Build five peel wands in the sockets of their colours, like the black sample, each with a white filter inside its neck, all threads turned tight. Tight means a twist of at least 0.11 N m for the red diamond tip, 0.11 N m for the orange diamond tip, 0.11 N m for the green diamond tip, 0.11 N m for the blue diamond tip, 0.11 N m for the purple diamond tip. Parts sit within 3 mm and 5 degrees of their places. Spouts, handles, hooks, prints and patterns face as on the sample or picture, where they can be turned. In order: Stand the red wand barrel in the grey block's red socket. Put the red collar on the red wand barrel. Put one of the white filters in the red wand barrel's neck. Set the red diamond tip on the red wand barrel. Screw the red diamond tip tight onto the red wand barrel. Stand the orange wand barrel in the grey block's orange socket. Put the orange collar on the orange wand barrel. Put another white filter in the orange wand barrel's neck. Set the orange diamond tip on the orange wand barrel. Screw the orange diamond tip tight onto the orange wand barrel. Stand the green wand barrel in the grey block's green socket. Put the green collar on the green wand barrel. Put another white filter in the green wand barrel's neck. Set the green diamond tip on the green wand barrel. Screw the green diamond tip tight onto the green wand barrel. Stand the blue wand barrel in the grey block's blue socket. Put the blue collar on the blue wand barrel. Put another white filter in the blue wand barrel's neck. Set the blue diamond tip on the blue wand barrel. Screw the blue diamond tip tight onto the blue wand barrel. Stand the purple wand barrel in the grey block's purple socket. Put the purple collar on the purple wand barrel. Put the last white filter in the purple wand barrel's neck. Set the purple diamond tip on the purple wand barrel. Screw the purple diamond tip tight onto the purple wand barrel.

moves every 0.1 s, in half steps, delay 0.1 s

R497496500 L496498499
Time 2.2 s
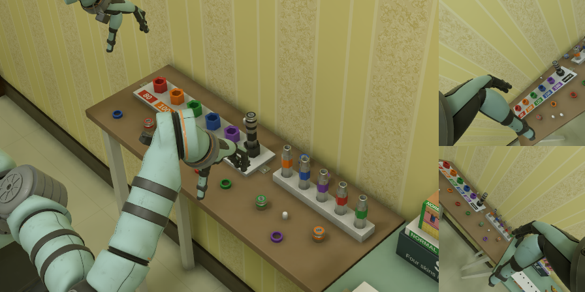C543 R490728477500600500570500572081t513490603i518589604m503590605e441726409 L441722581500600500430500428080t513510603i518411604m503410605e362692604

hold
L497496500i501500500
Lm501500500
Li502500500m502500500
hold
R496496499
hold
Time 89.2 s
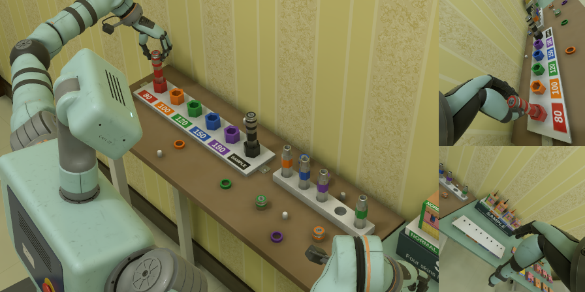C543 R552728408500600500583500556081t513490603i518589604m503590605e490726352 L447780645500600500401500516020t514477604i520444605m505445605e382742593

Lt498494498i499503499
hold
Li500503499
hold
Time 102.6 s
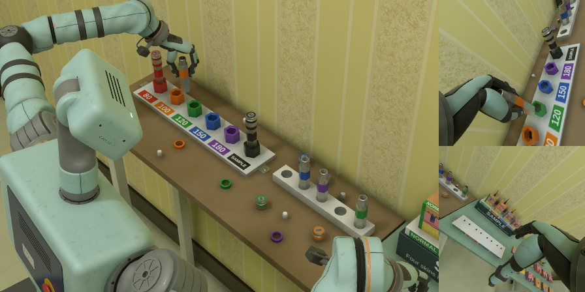C543 R552728408500600500583500556081t513490603i518589604m503590605e490726352 L465774621501600499402501479015t512476604i521447605m505450604e374729590

L471530545
L483528522
L494522508
L498514499t501491498i499509498
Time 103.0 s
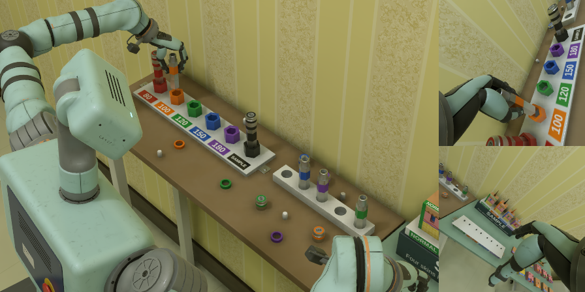C543 R552728408500600500583500556081t513490603i518589604m503590605e490726352 L459781632501600499402501479015t513476604i520446606m505450605e374733590

hold
hold
L498496499
hold
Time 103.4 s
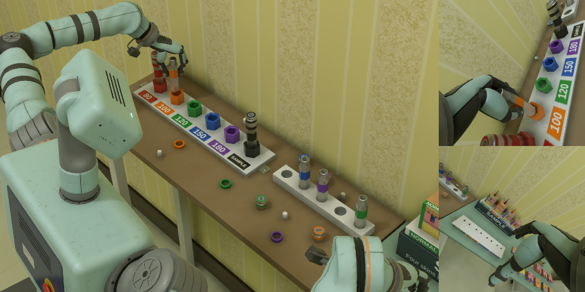C543 R552728408500600500583500556081t513490603i518589604m503590605e490726352 L459784632500600500402500479015t512476604i520447606m505450605e374734590

hold
hold
L500496497
L501496496
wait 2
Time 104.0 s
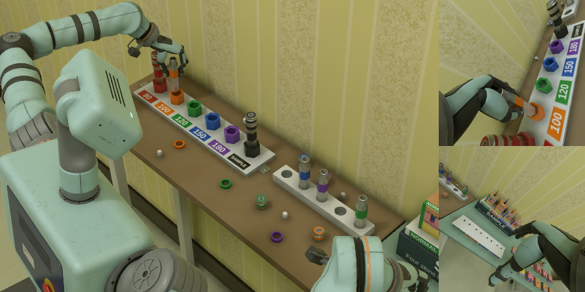C543 R552728408500600500583500556081t513490603i518589604m503590605e490726352 L459784632500600500402500479015t512476604i520447606m505450605e374734590

hold
L497500500498492499500
L499504502496482495500
L499504502496478495500
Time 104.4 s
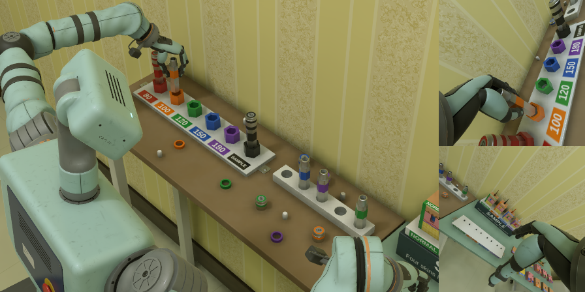C543 R552728408500600500583500556081t513490603i518589604m503590605e490726352 L459784632501600499403501475015t512476604i520447606m505450605e374734590

L498504503496480495500
L497510500498488496500
L498514499
L498518499
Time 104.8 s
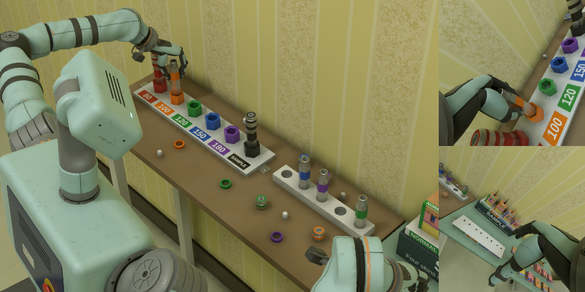C543 R552728408500600500583500556081t513490603i518589604m503590605e490726352 L459787633505600497407504464015t512476604i520447606m505450605e373733590

L498522499
L498522499
L498518499
L498510499
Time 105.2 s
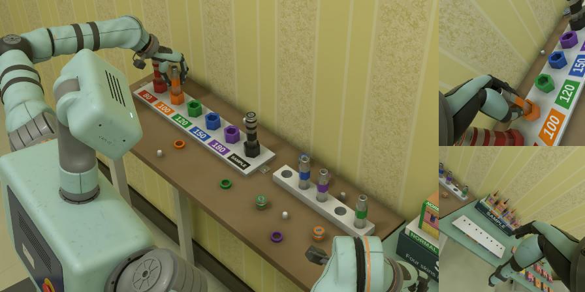C543 R552728408500600500583500556081t513490603i518589604m503590605e490726352 L459792633505600497407503464015t512476604i520447606m505450605e373736590

L498504499t503491498i498508497m500501500
hold
hold
hold
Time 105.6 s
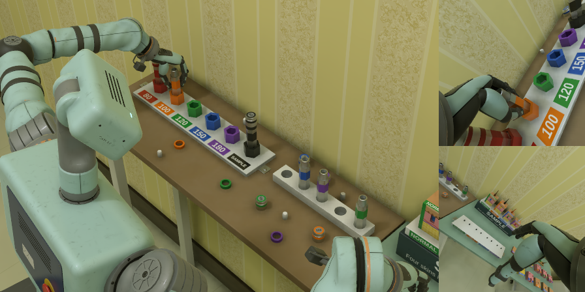C543 R552728407500600500583500556081t513490603i518589604m503590605e490726352 L459793633505600497407504464015t513476604i520447606m505450605e373737590

L498500499500496500500t501495499i499504499
Lt500499500i501500500m500499500
L498498499500498500500t500501500i500499500
Lt500502500i500498500m500498500
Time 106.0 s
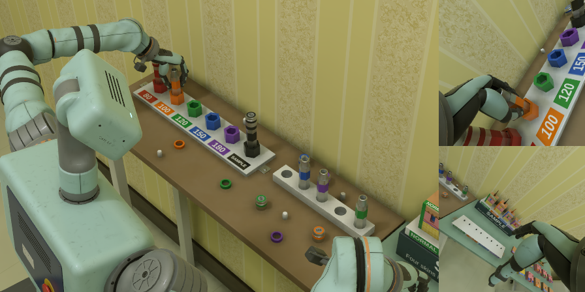C543 R552728407500600500583500556081t513490603i518589604m503590605e490726352 L459793633505600497408504462016t512477605i520446606m505449605e373736590

Lt500502500i499498500m500497500
L498496499t500503500i500497500m500496500
L498490499500502500500t501508500i500491500m500489500
L498486496500504500500t501513500i500487500m500485500
